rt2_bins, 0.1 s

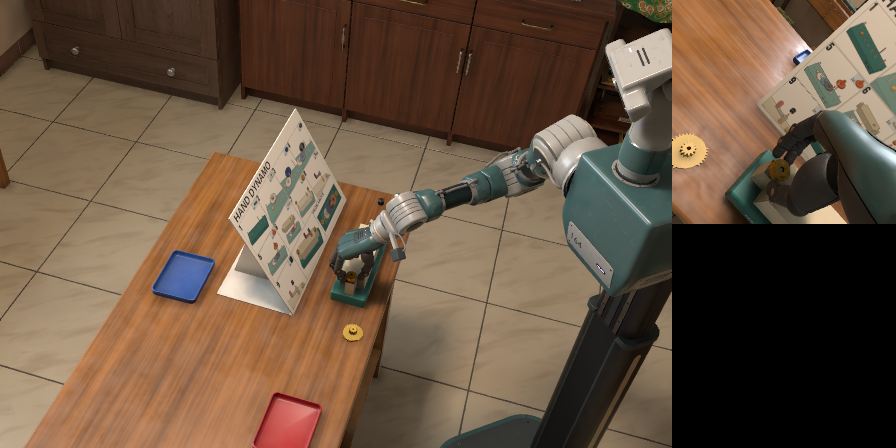R 391 -356 89, 0 -1 -100, 91 -41 0, 25, tips 15 26 124, 24 67 126, 6 67 125, -10 42 56, -22 42 51. Base. Camera 984 747 1481, -31 -64 -70, -92 39 6

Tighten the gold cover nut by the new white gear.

0 128 128 128 128 128 166 185 128 128 128 128 128 128 128 128 128 128 127 130 128 127 130 128 128 128
